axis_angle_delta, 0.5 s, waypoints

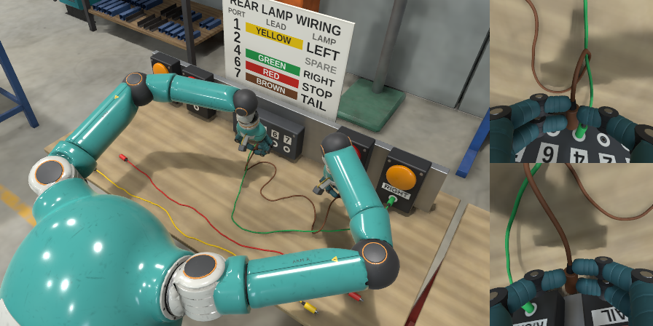R 581 -309 79, 29 -8 -96, 27 96 0, 7, tips 0 -14 129, 12 9 130, -12 12 131. L 596 -6 82, 28 2 -96, -20 98 -4, 7, tips 0 14 130, 12 -9 130, -12 -11 132. Base. Camera -180 -530 930, 58 42 -69, 59 -81 0

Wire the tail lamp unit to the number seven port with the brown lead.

right position: 4.2 4.1 -2.8; rotation: 0.01 -0.01 1.00 16.1; gripper: 0.0; thumb: 0.0 1.3 -0.7; index: 0.0 -0.9 -0.5; middle: 0.0 -1.2 -0.6
left position: 2.9 -5.9 -2.9; rotation: -0.04 -0.03 -1.00 13.8; gripper: 0.0; thumb: 0.0 -1.4 -0.9; index: 0.0 0.9 -0.5; middle: 0.0 1.3 -0.7
base: 0.0 0.0 0.0
